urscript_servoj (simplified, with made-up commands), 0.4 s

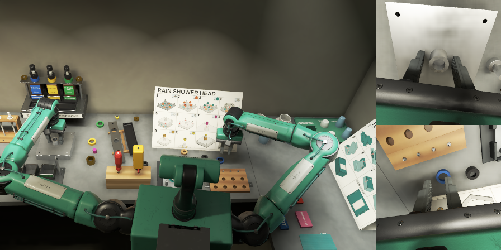R joints 129 41 -116 114 -63 80 -117, 502 -179 116, 0 0 -100, 0 100 0, 22. L joints 128 78 -125 89 97 -94 8, 522 608 49, -1 0 -100, 0 100 0, 46. Torso joints 477. Base. Camera -611 53 1306, 73 -3 -69, 5 -99 9
right: servoj([2.2571, 0.7190, -2.0310, 1.9868, -1.1056, 1.4023, -2.0342])
right: rq_move(203)
left: servoj([2.2413, 1.3697, -2.1790, 1.5471, 1.6938, -1.6319, 0.1407])
left: rq_move(148)
set_torso([0.477])
set_base([0.000, 0.000, 0.0000])

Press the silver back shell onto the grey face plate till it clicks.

left: servoj([2.2383, 1.3701, -2.1785, 1.5472, 1.6943, -1.6292, 0.1404])
left: rq_move(241)
set_base([0.000, 0.000, 0.0002])
